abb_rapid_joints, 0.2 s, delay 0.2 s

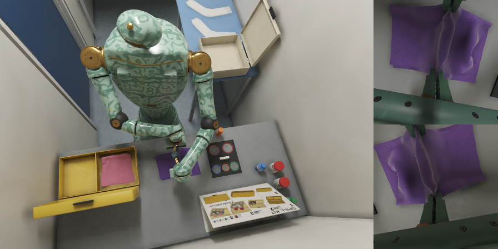R joints 56 -12 -83 75 75 -110 109, 378 145 72, 18 3 -98, 16 -99 0, 3. L joints 52 17 -46 70 96 -131 -89, 503 168 73, -17 -2 -98, -16 99 1, 4. Torso joints 383. Base. Camera 704 123 1304, -37 6 -93, 0 100 7
T_ROB_R: MoveAbsJ [55.8,-12.3,-82.6,75.0,74.6,-110.4,109.3], vmax, fine, tool0;
T_ROB_R: g_MoveTo 3.1;
T_ROB_L: MoveAbsJ [51.6,17.0,-46.0,69.7,96.0,-131.3,-88.6], vmax, fine, tool0;
T_ROB_L: g_MoveTo 4.3;
Set_torso [383.0];
Set_base [0.0,0.0,0.0];

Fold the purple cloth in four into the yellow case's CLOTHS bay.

T_ROB_R: MoveAbsJ [58.6,-11.0,-80.4,80.2,80.5,-116.6,111.7], vmax, fine, tool0;
T_ROB_R: g_MoveTo 0.0;
T_ROB_L: MoveAbsJ [54.2,18.9,-46.9,73.8,103.2,-135.7,-80.3], vmax, fine, tool0;
T_ROB_L: g_MoveTo 0.0;
